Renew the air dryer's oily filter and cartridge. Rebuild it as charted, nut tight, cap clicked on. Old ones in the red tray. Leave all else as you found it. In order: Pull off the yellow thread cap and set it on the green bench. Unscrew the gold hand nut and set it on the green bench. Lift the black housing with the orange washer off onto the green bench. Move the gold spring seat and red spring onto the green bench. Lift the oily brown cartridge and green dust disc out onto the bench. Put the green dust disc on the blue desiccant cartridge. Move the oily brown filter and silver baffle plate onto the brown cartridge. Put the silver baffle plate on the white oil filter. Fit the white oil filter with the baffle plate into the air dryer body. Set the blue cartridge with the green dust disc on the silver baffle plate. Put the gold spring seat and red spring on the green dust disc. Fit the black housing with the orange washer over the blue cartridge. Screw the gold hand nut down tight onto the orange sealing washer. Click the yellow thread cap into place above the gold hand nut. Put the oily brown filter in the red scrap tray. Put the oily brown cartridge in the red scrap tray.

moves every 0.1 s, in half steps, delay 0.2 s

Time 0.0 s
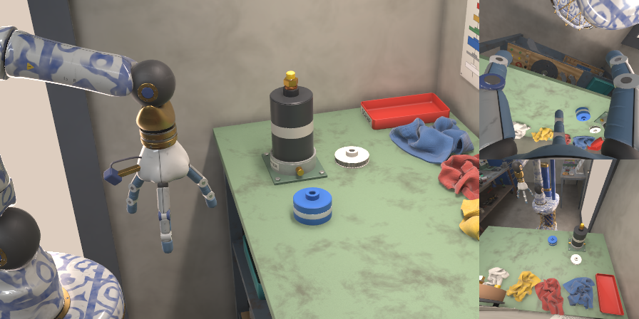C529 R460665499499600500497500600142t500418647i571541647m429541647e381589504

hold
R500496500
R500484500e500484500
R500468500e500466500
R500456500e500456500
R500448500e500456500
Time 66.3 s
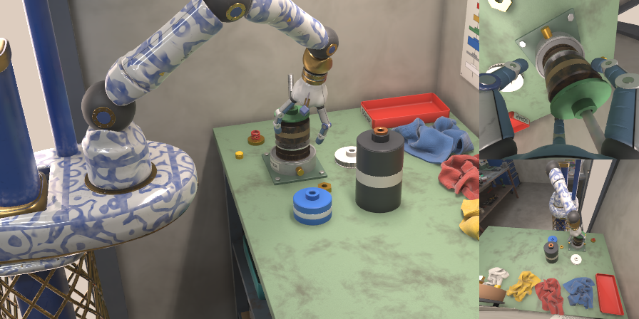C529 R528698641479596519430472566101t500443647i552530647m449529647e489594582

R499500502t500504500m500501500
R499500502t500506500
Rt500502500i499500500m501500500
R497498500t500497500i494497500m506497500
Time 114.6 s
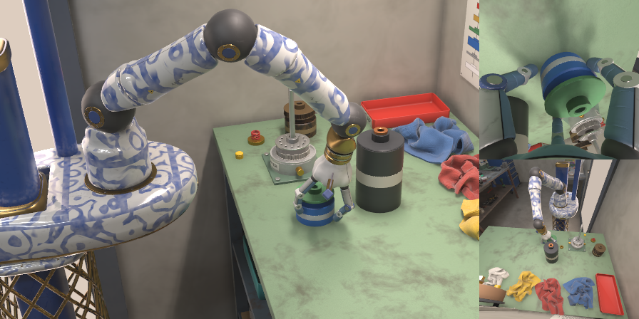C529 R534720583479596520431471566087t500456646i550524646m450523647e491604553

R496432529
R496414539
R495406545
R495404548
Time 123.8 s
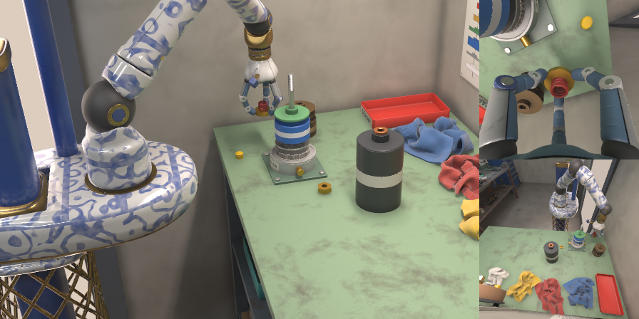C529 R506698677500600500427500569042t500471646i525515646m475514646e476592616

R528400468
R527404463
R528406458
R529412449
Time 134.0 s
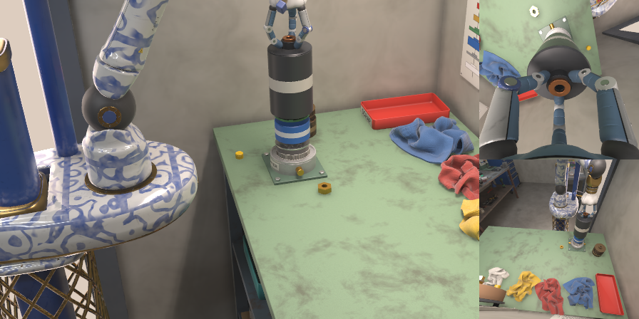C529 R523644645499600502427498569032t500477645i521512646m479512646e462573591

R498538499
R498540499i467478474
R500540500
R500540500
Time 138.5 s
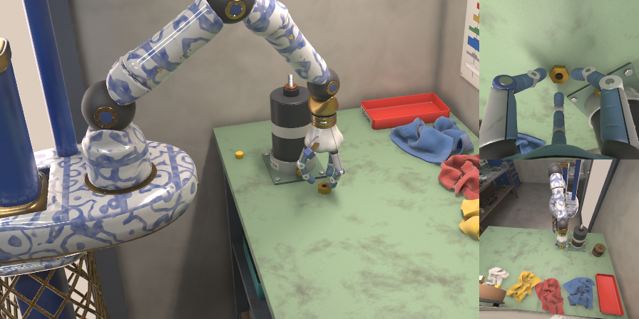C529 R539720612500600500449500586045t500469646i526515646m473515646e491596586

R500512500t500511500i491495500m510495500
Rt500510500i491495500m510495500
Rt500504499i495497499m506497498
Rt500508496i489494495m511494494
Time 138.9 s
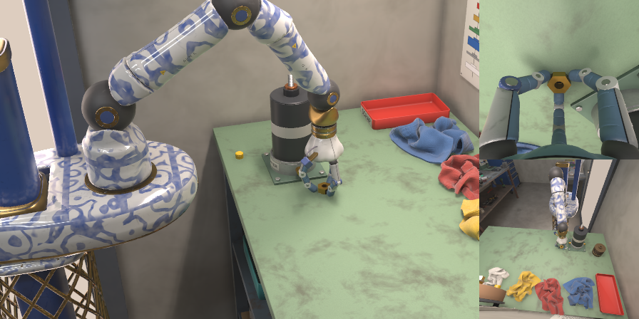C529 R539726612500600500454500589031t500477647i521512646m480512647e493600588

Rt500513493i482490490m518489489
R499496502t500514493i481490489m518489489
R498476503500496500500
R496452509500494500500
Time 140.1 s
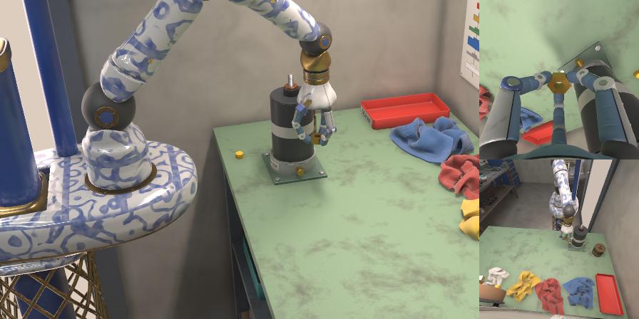C529 R536692620501600500446500584026t500479646i519510645m481510646e479584586

R489402526500492503500
R485404531499490502500
R479410539500488500500
R472420549500486500500
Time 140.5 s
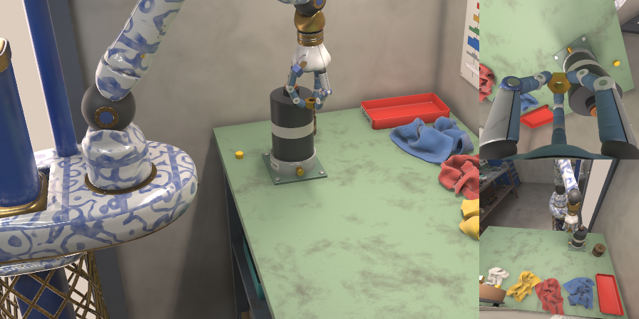C529 R533673625500600500442500581026t500479646i519510645m482510645e470577586

R465440563500484500500
R460464572499484502500
R468490561499486502500
R478510541502488501500
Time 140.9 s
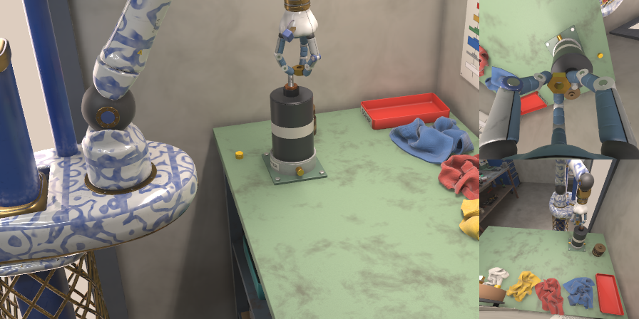C529 R526656638501600500432501574026t500479646i519510645m481510645e464573589

R489512519
R495504506
hold
R501500498500498500500
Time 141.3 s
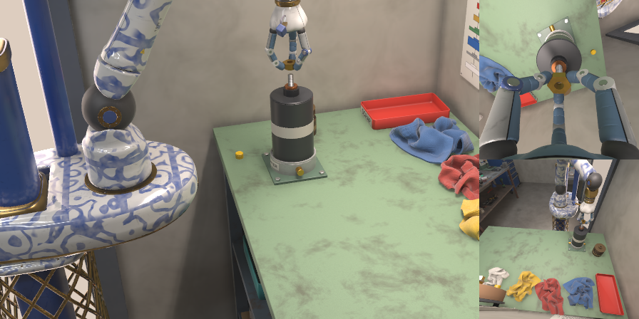C529 R522657645500600500428500569026t500479646i519510645m481510645e464574592

hold
R500498500500500500500
R500500500
R501504498
R501510496
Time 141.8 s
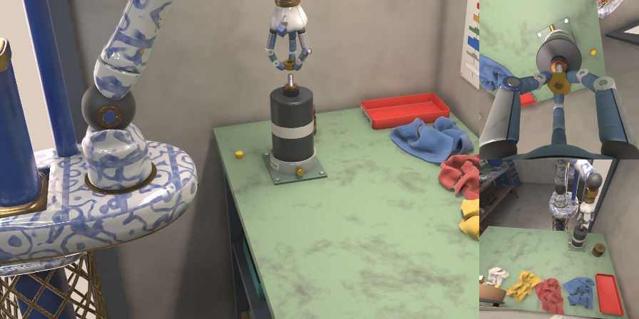C529 R522657645500600500427500568026t500479646i519510645m481510645e464574592

R500518497
R500522500
R500524500
R500526500
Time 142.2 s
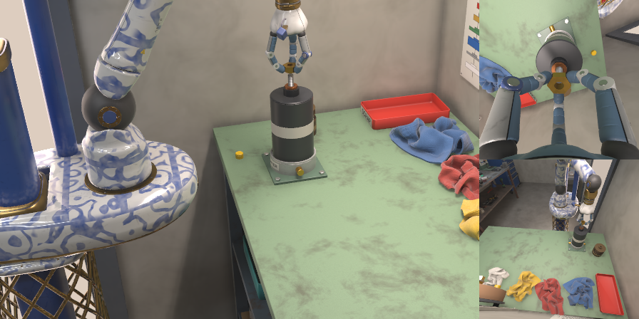C529 R523658645500600500427500569026t500479646i519510645m481510645e464574592

R500524500t500514493i484490491m517490491
R500522500
R498514499
hold
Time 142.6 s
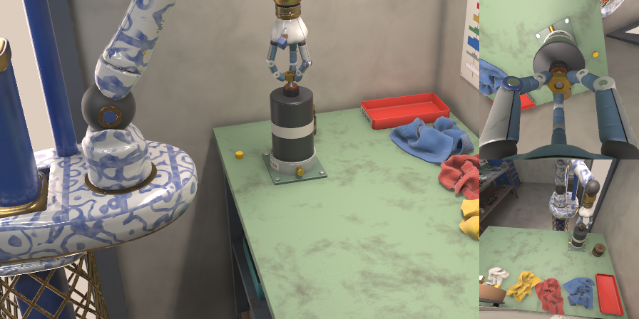C529 R523665645500600500427500569026t500479646i519510645m481510645e466575592

hold
R501500498500544500500
R500500500500588500500
R500500500502604501500
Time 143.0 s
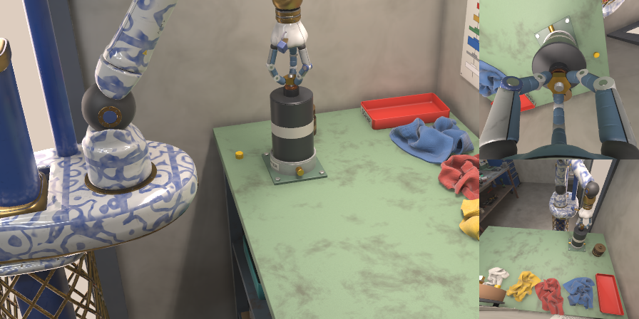C529 R522666645500600500427500569026t500479645i518510645m481510646e467576592

R498500499502604501500
R498500499500604500500
R500500500500604500500
R500500500502604501500
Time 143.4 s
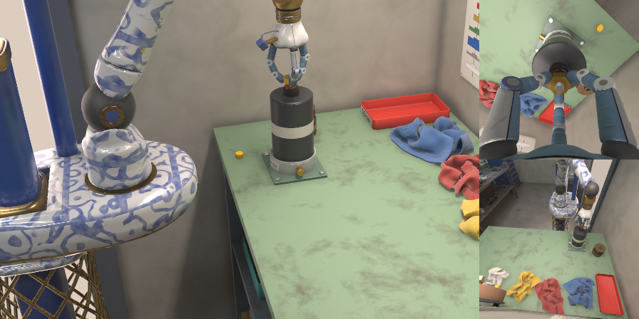C529 R523666645500600500489500599026t500479645i519510645m482510646e464575595

R500500500502604501500
R500500500500604500500
R500500500500604500500
R500500500502604501500
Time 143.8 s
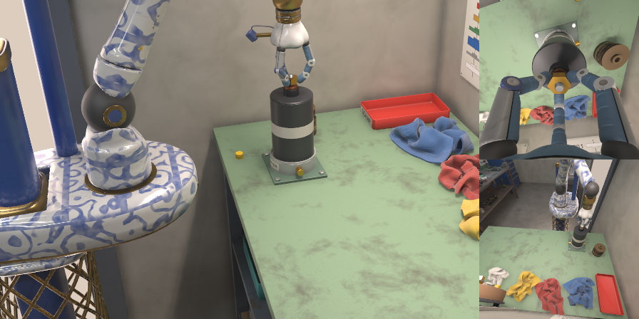C529 R523666645500600500563500578026t500479645i519510645m482510646e462575598

R500500500502604501500
R500498500500604500500
R500498500500604500500
R500500500502604501500
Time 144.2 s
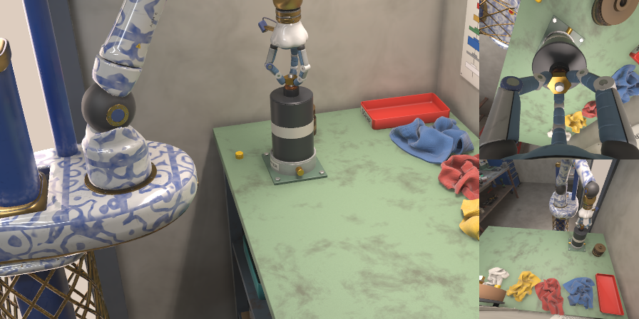C529 R522666645500600500599500511026t500479645i519510645m482510646e460574601

R500500500502604501500
R500498500500602500500
R500498500500602500500
R500500500500604500500i482491491m516489491
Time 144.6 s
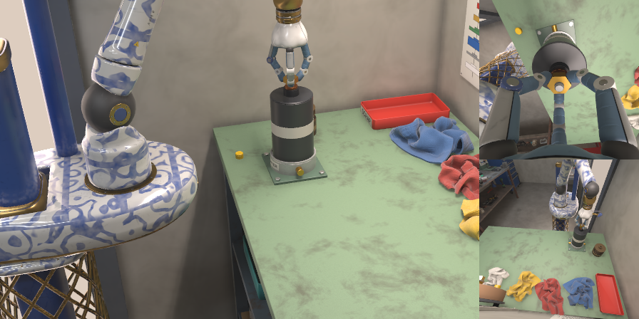C529 R522666645500600500578500438026t500479645i519510645m482510646e458574604

R501498498500604500500
R500498500500604500500
R500500500500604500500t500510496i487493494m512491494
R500500500500604500500t500504499i495497498m504497498
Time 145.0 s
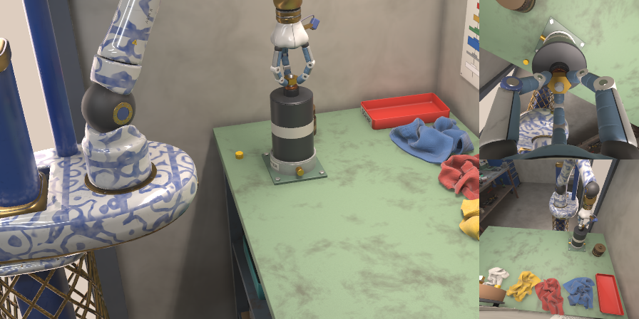C529 R522666645500600500522500402026t500479645i519510645m482510646e457575607

R501498498500598500500t500499500i501500500m500501500
R500500500500562500500t500499500i501501500m499501500
R500500500500522500500t500498500i502501500m499501500
Rt500498500m498500500
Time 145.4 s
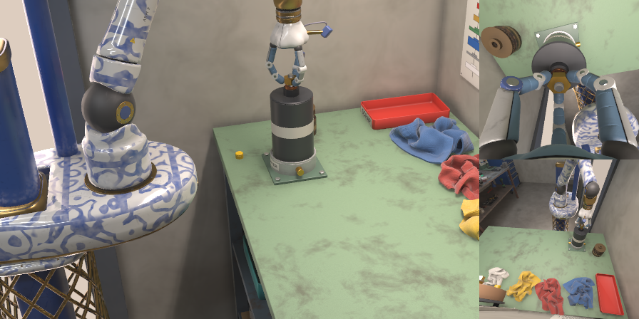C529 R523666645500600500440500420028t500478646i520510646m481511646e455575610

Rt500494500i505503500m494503500
Rt500494500i505504500m494503500
hold
Ri503502501
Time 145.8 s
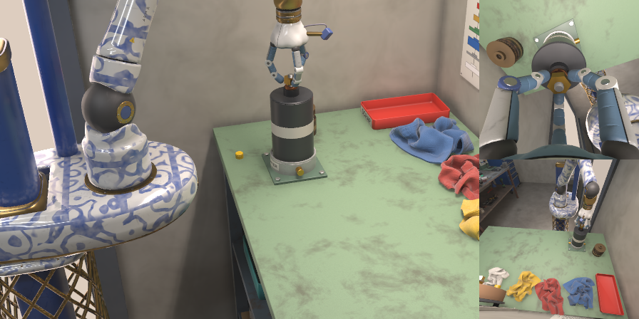C529 R523666645500600500433500426034t500475646i522512646m478512646e454575611

R498500499500474500500t500499501
R498500499500432500500i501501501
R501500498501402498500
R501498498501390498500
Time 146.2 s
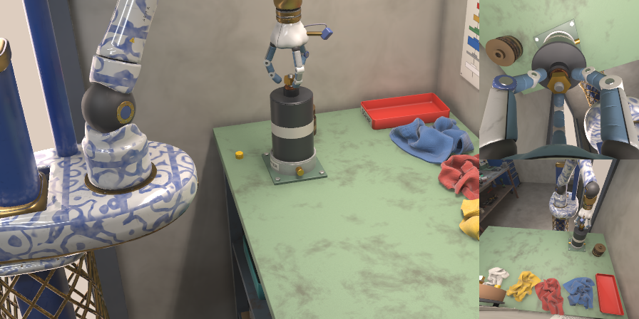C529 R522666645500600500439500421045t500470646i527515646m474515646e455575611

R500498500500388500500
R500500500498390499500
R501500498498390499500
R501498498500390500500
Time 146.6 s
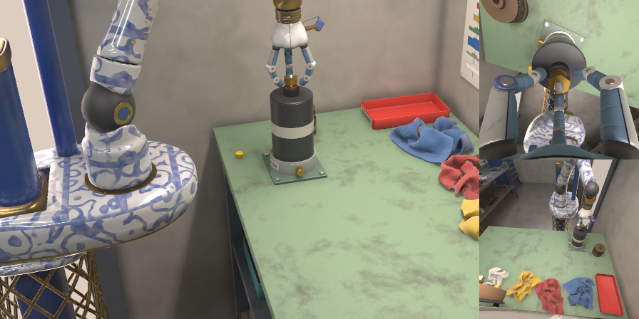C529 R522666645500600500512500401045t500469647i527516647m474515646e456575607

R500500500500390500500
R500500500500390500500
R500500500500390500500
R500500500498390499500
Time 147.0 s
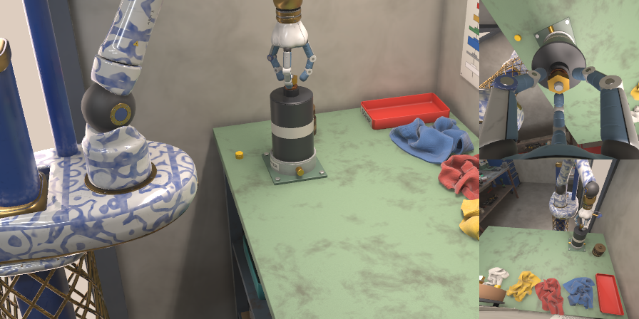C529 R523666645500600500581500442045t500469647i527516647m474515646e458574604

R500500500498390499500
R500498500500390500500
R498498499500390500500
R498500499500390500500
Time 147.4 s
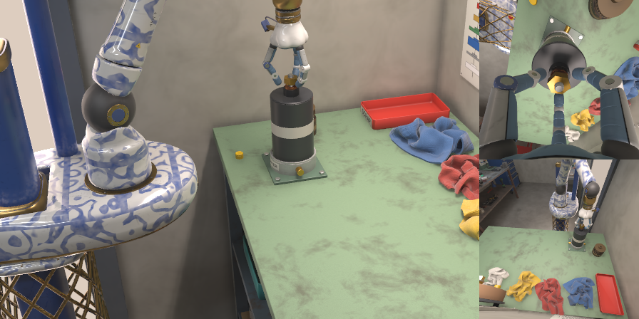C529 R523666645500600500599500510045t500469647i527516647m474515646e460574601

R500500500498388499500
R500500500498388499500
R500500500500390500500
R500500500500390500500
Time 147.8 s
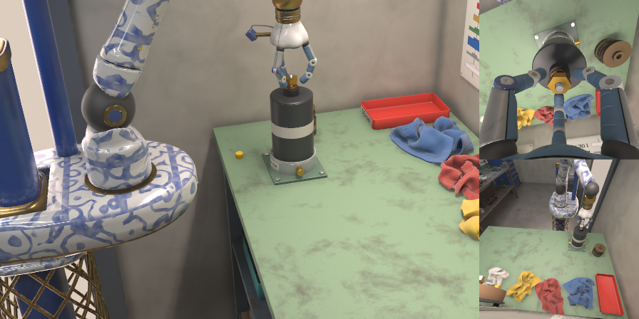C529 R522666645500600500550500586045t500469647i527516647m474515646e462574598

R500500500498390499500
R500498500498390499500
R500498500500390500500
R501500498500390500500
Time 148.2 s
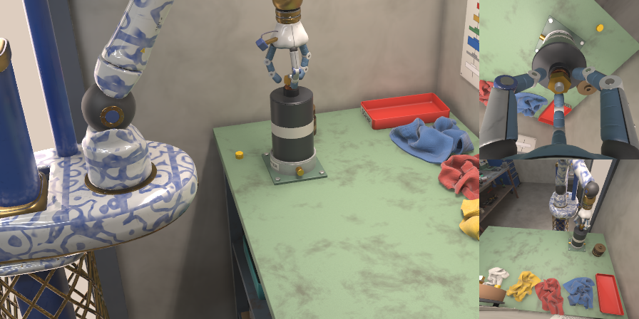C529 R522666645500600500480500598045t500469647i527516647m474515646e465575595

R501500498498390499500
R500500500498390499500
R500500500500390500500
R500500500500390500500
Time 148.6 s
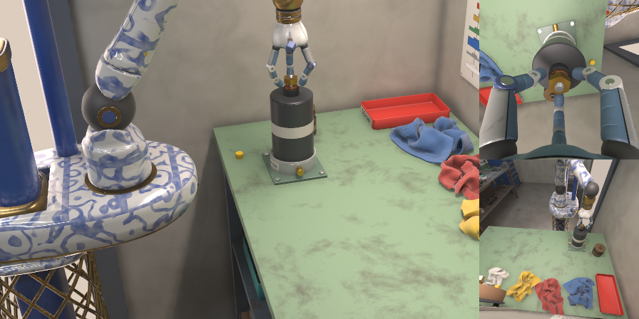C529 R523666645500600500409500543045t500469647i527516647m474515646e468576591

R500500500500390500500
R498500499500390500500
R500500497500412500500t500507500i495497500m504498501e521514474
R500498500500450500500t500512500i490494500m509495501
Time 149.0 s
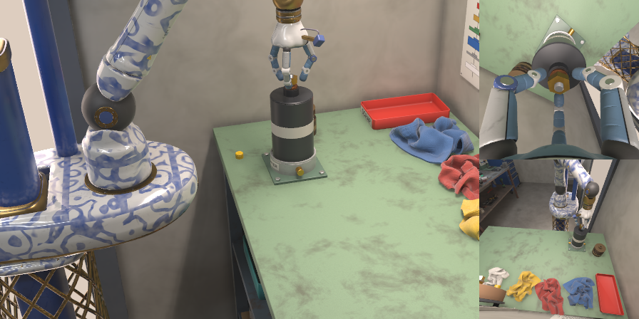C529 R523666645500600500408500462045t500469647i527516647m474515646e471578587

R500498500501480498500i489494500m510495501
Ri495497500m505497500
R498498499500500500500t500503499i499499499m502499499
Rt500510496i492495496m509495495
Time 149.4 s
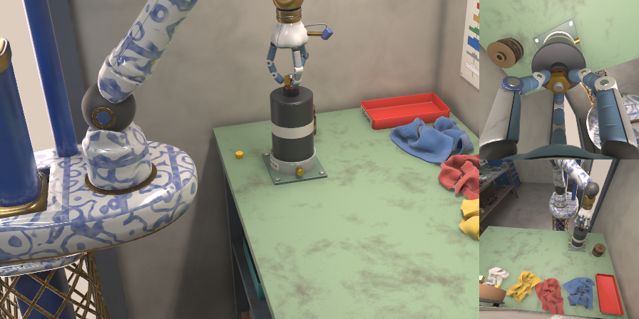C529 R523666645500600500432500427033t500477647i522512647m478512647e474580584

R500500500t500516493i485491492m517491491
R498500499500524500500t500519490i480488488m522487487
R498498499500566500500m521487488
R498498499500594500500i480489489
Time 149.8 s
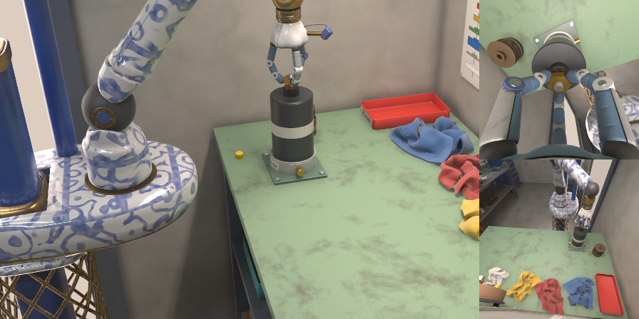C529 R523666645500600500433500426028t500478648i519511647m480511647e474580584

R498498499502604501500t500518492m520487489
R498498499502604501500
R500498500500604500500
R500498500500604500500
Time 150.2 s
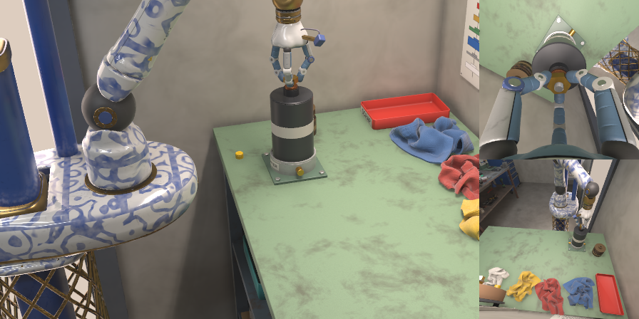C529 R523666645500600500402500478026t500479647i518510646m481511646e471578587

R500498500500604500500
R500498500502604501500
R500498500502606501500
R500498500500606500500
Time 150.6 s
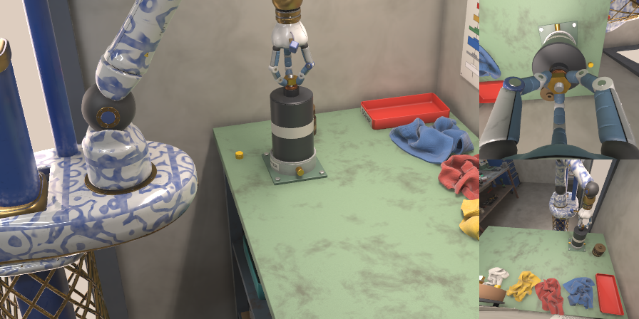C529 R523666645500600500415500553026t500479647i518510646m481511647e468576591

R500498500500604500500m520486488
R500496500502604501500
R500496500502604501500
R500498500500604500500
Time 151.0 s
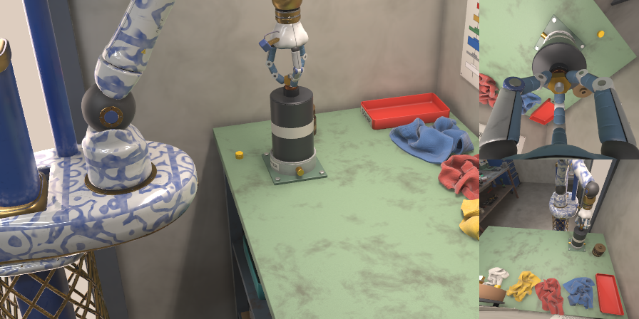C529 R522666645500600500478500598026t500479647i518510646m481512647e465575594

R500496500500604500500
R501496498502604501500
R501498498502604501500
R501496498500606500500i480489489m519485488
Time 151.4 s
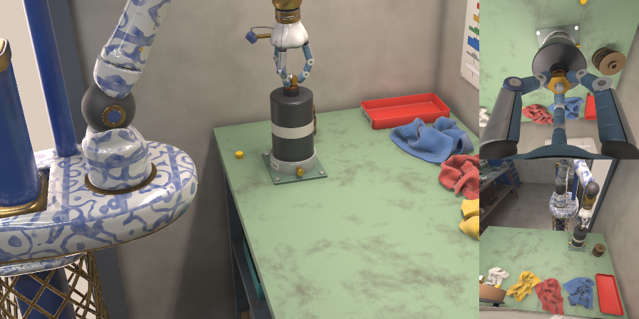C529 R522666645500600500545500590026t500479647i518510646m481511647e463575598

R501496498500606500500
R501496498500604500500
R501496498500604500500
R500496497500604500500
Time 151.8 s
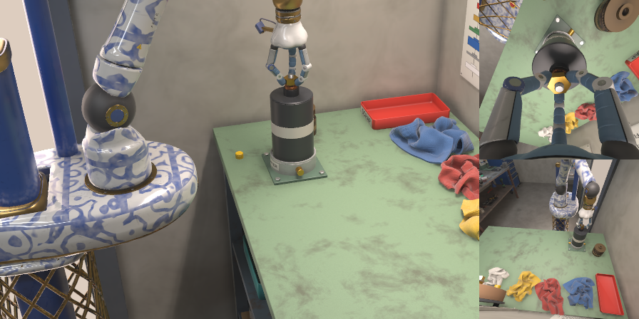C529 R522666645500600500595500531026t500479647i518510646m481511647e461575601

R500496497500604500500
R500496497500604500500
R500496497500606500500
R500496497501606498500
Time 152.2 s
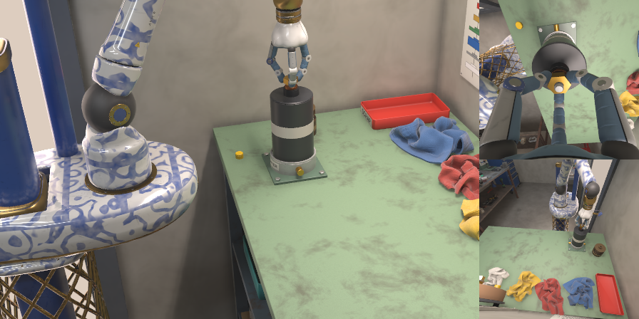C529 R523667645500600500585500447026t500479647i518510646m481511647e459575604

R500496497501604498500
R498496499502604501500
R498496499502604501500
R498496499500604500500t500509496i490495495m510493495
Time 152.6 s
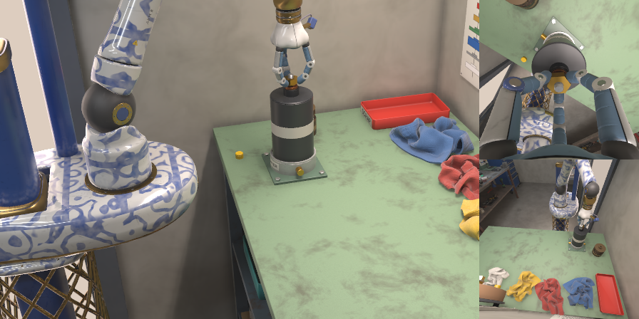C529 R523667645500600500522500402026t500479647i518510646m481510647e457575606

R498496499500604500500t500499500i500499500m501500500
R498496499500582500500i501500500m499500500
R498496499500540500500t500499500i501501500m499500500
R500498500t500499500i501501500m498500500
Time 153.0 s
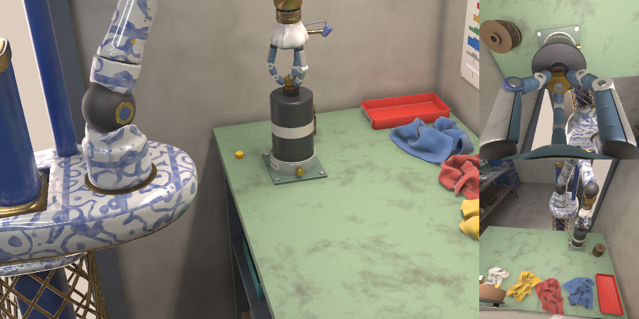C529 R523667645500600500455500411027t500478647i518510646m481511647e455575609

Rt500498499i501502499m498501499
Rt500491499i507505499m492504499
Rt500492499i507505500m493504500
Rt500495499i505503500m496503500
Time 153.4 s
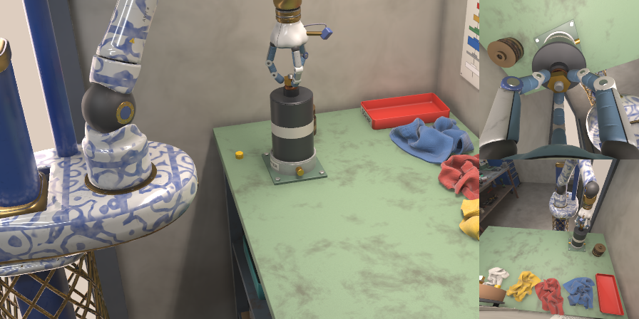C529 R523666645500600500433500426032t500476648i521511647m479512647e454575610

R500500500500490500500t500499500
R500500500500450500500
R500500500500410500500
R500498500500392500500
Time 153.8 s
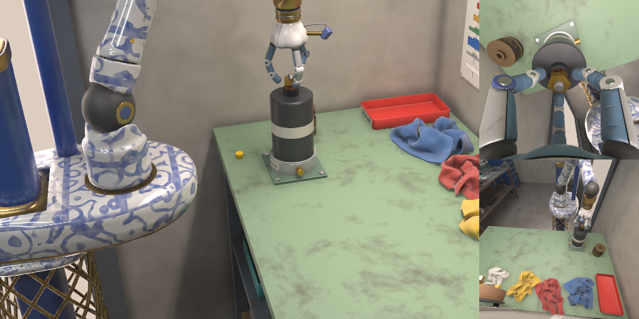C529 R523666645500600500435500424046t500468646i527515646m473516647e454575610

R500498500498390499500
R498500499498390499500
R498500499500390500500
R501500498500390500500
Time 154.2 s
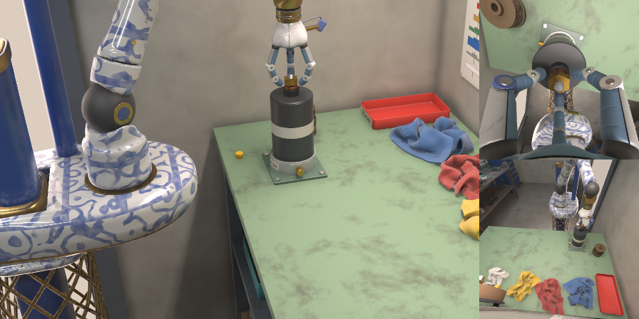C529 R523666645500600500503500400046t500469647i527515646m473516646e456575607

R501500498500390500500
R500500500500388500500
R500498500500390500500
R500498500498390499500
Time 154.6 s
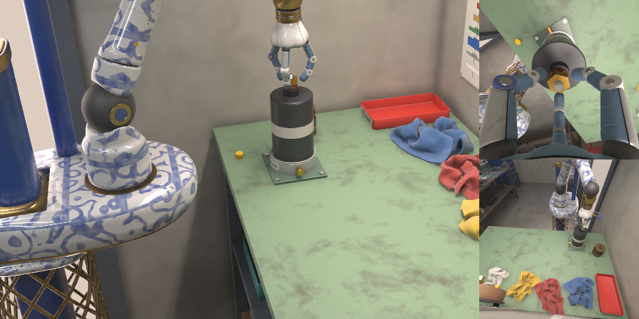C529 R523666645500600500576500435046t500469647i527515646m473516646e458574604

R500500500498390499500
R500500500500390500500
R501500498500390500500
R500500500500390500500
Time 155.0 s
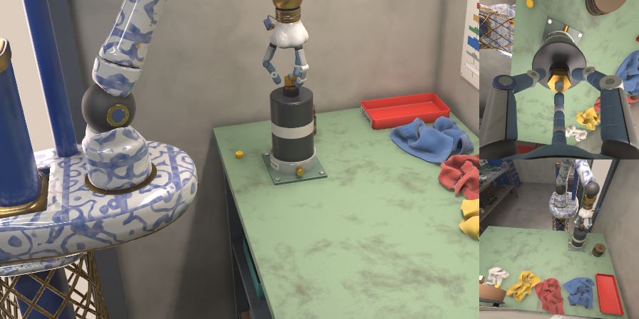C529 R522666645500600500600500502046t500469647i527515646m473516646e460574601

R500500500498390499500
R500500500498390499500
R498500499500390500500
R498498499500390500500
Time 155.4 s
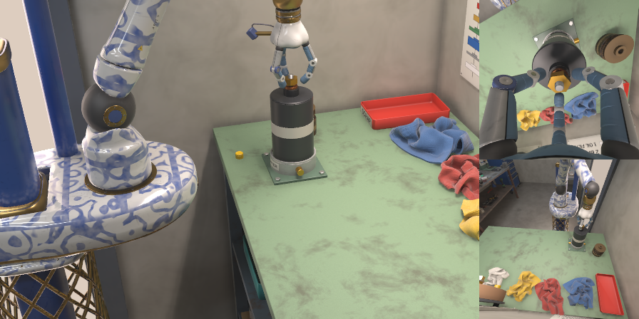C529 R523666645500600500558500582046t500469647i527515646m473516646e462575598

R500498500498388499500
R500500500498388499500
R500500500500390500500
R500500500500390500500e519506477
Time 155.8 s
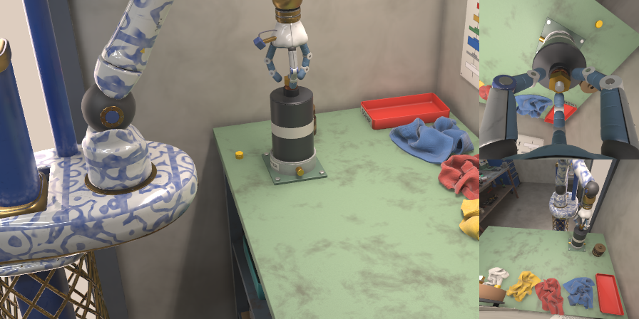C529 R522666645500600500478500598046t500469647i527515646m473516646e465575594

R500500500500390500500
R500500500498390499500
R500500500498390499500
R500500500500390500500
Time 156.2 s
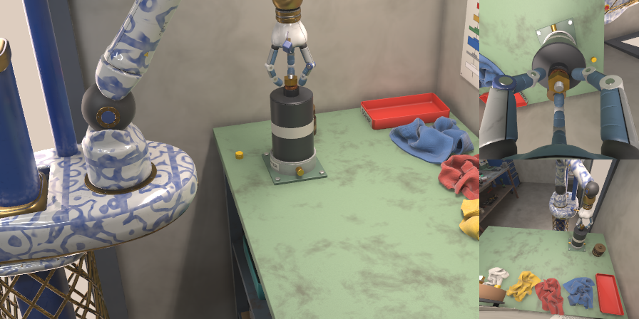C529 R522666645500600500413500550046t500469647i527515646m473516646e468576590

R501498498500390500500
R501500498500390500500
R500500500500400500500t500504500i498499500m503498500
R500502500500434500500t500509500i493496500m507496500
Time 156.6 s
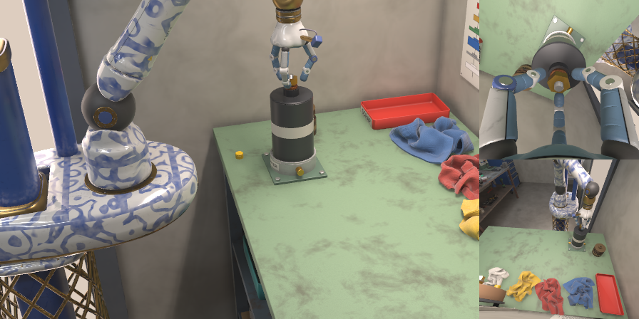C529 R523666645500600500405500470046t500469647i527515646m473516646e472578586

R500502500500470500500t500512500i490495500m510494500e511508488
R498502499500490500500t500505500i493496500m507496500
Rt500505498i495497498m506497498
Rt500509495i491495495m511494494
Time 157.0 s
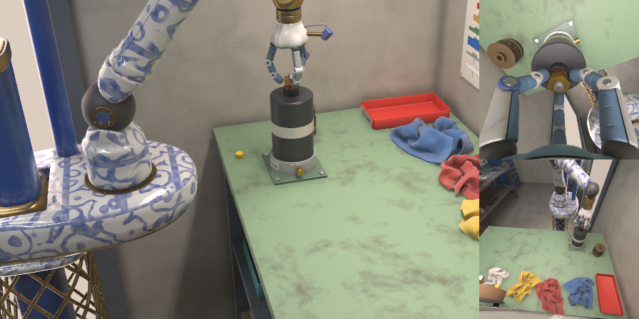C529 R523666645500600500432500426033t500476647i522512646m478513647e475580583

R500500500t500515493i485491491m517490490
R500498500500510500500t500511495i489494494m512493493
R500498500500548500500i490494495
R500498500500586500500m511492494
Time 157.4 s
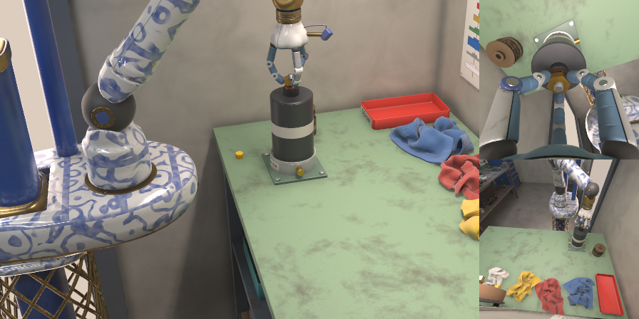C529 R523667645500600500433500426027t500478646i518510645m481511646e476581583

R500498500500602500500i489494495m512492494
R500498500500604500500t500512494i487493493m514490492
R500498500500604500500t500514494i485491492m516489491
R500498500501604498500i484491491m517488490
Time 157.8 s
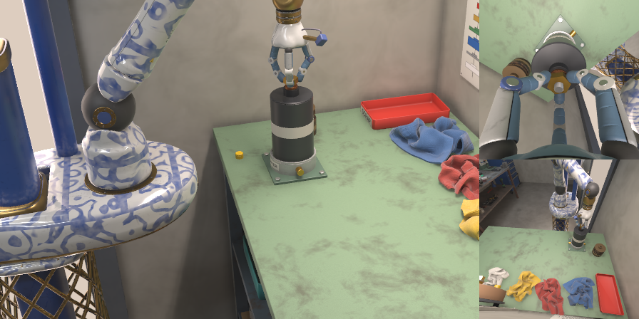C529 R522667645500600500405500470027t500478646i519511645m481511646e473579586

R500496500503604500500t500514494
R500496500502606501500
R501498498499606502500
R500496500500604500500
